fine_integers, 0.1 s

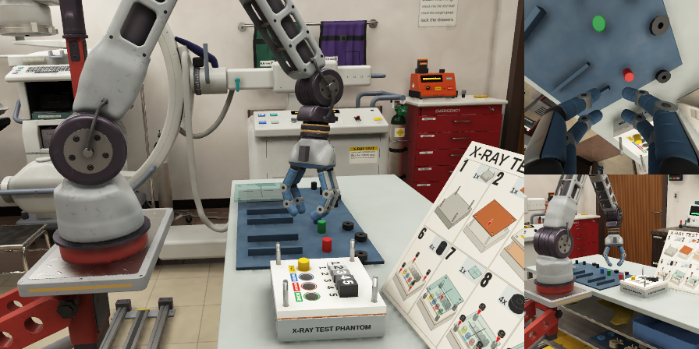R 680 52 100, -11 -16 -98, 81 -58 0, 30, tips 18 -23 147, 18 23 147, -18 22 146, -18 -22 146. Base. Camera 540 -774 405, 5 96 -26, 100 -6 -3
67988,5244,10003,26991,13903,-2648,2950,1820,-2284,14653,1842,2266,14675,-1842,2225,14632,-1842,-2234,14632,0,0,0

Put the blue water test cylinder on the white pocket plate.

69493,12416,8730,29206,9854,-2287,2980,1818,-2315,14633,1842,2331,14704,-1842,2170,14617,-1842,-2211,14634,3,-20,1
